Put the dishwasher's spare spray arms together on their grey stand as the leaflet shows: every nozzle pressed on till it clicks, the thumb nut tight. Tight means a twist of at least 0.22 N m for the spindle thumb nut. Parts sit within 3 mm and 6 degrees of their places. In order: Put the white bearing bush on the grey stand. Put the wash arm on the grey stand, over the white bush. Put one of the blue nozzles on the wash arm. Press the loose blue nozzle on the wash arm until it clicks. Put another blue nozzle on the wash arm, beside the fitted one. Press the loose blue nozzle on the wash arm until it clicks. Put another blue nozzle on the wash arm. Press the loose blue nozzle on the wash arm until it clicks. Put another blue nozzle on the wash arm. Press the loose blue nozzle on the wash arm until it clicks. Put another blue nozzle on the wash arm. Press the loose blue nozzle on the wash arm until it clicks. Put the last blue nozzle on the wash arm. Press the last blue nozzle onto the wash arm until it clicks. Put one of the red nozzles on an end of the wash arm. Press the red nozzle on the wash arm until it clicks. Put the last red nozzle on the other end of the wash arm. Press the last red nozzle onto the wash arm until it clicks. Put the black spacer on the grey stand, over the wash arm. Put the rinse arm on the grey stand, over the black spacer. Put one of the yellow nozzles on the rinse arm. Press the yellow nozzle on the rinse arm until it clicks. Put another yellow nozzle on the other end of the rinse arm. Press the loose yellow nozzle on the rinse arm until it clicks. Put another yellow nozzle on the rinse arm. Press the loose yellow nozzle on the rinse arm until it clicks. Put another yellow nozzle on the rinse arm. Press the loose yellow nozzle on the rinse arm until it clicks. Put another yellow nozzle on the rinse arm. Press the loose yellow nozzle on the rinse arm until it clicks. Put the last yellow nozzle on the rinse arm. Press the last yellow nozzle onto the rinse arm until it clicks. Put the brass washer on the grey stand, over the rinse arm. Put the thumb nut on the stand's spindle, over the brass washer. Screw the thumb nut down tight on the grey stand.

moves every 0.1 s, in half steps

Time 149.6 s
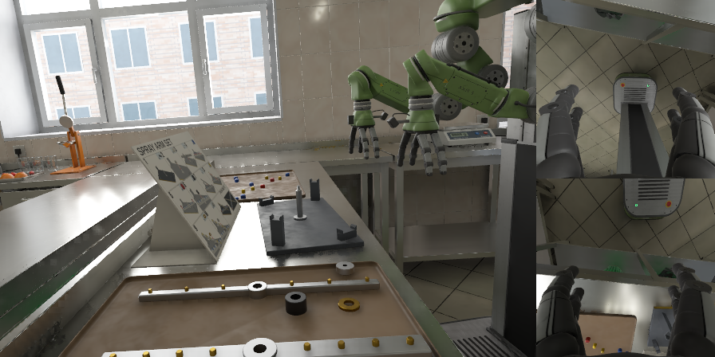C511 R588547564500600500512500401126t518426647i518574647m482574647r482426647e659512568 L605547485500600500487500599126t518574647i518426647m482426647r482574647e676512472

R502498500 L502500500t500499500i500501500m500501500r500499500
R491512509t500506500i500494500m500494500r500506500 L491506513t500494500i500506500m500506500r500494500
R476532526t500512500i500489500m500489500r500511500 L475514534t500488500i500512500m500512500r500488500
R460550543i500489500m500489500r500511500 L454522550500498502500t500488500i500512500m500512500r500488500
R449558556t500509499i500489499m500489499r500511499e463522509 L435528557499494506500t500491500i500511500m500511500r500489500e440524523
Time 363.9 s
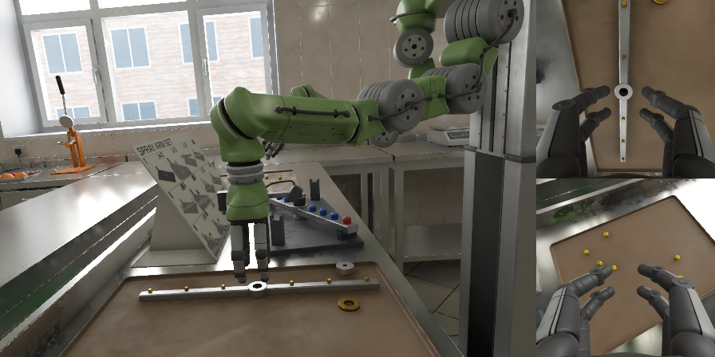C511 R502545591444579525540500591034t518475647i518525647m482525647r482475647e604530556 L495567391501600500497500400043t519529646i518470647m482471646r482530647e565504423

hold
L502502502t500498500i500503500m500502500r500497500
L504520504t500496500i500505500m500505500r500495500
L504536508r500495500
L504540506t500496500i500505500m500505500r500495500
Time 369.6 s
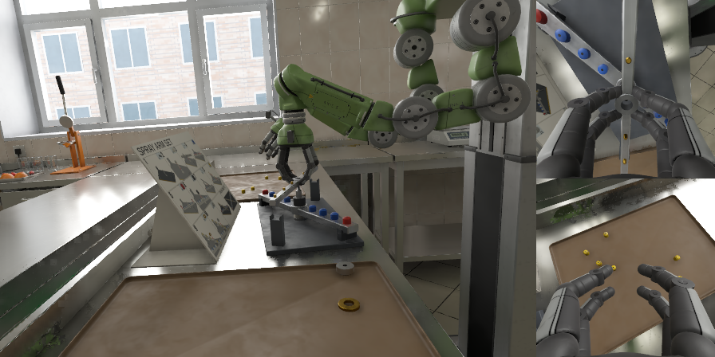C511 R502545591444579525540500591034t518475647i518525647m482525647r482475647e603531557 L522551484500600500594500466009t519514645i518489645m482489645r482514646e592513462

L504528498e506508498
L504536498e508512498
L502530498
L502518500
L502508500
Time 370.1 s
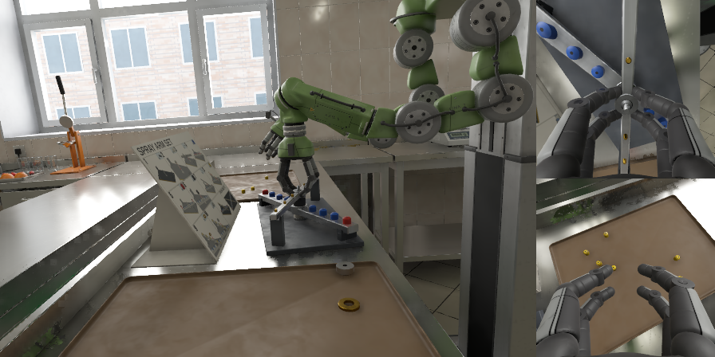C511 R502545591444579525540500591034t518475647i518525647m482525647r482475647e603531557 L522559484500600500594500466009t519514645i518489645m482489645r482514646e593516461

L504504500
hold
hold
R481504491t500498500i500502500m500502500r500498500 Lt500483492i500526486m500528485r500471485
R457512482500498500500 Lt500494498i500510496m500510496r500489496
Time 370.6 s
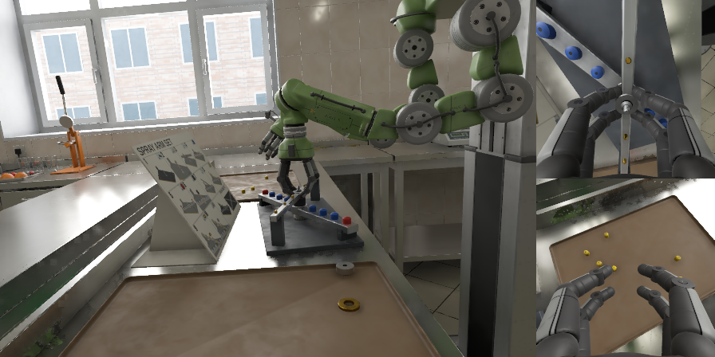C511 R502545591444579525541500591034t518475647i518525647m482525647r482475647e602531557 L522559484500600500594500466009t519514645i518489645m482489645r482514646e593516461

R440524475500494500500 L502498500t500501500i500499500m500499500r500501500
R432534472500492500500 L502494500t500501500r500501500
R428542470500492500500 L504474498500496500500t500502500i500499500m500499500r500501500
R428546470500492502500 L506452494500490500500t500502500i500499500m500499500r500501500
R430548468500492502500 L505452476500480500500t500506500i500493500m500493500r500506500
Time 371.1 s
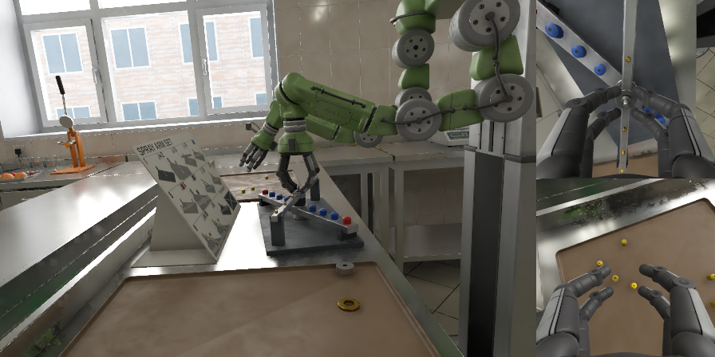C511 R482555583444580521535500594038t518473647i518527647m482526647r482473647e589529557 L522554483500600500595500469015t519517645i518486645m482486646r482516646e593513461

R430548468500494502500 L500464458500470500500t500512501i500486501m500486500r500512500
R432544470500496502500 L495478446500464498500t500510501i500487501
R438540472500496502500 L493484440500464498500m500490500r500508500
R451532477 L492488438500464500500i500495500
R463522480 L494490436500464500500
